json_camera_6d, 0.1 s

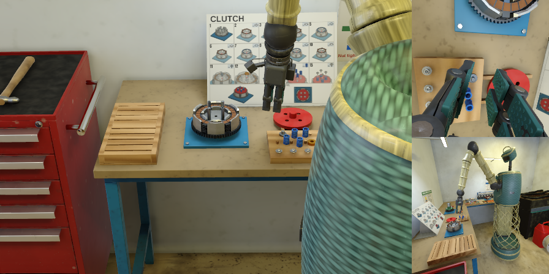R 189 -100 1585, 0 71 70, 25 -68 69, 29. Base. Camera 895, -3 -85 -53
{"arm": {"position": [0.189, -0.100, 1.585], "rotation": [-0.969, -0.172, 0.176, 0.246, -0.681, 0.690], "gripper": 0.029}, "base": [0.000, 0.000, 0.000]}

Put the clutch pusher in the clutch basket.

{"arm": {"position": [0.210, -0.091, 1.598], "rotation": [-0.960, -0.147, 0.239, 0.280, -0.577, 0.767], "gripper": 0.029}, "base": [0.000, 0.000, 0.000]}
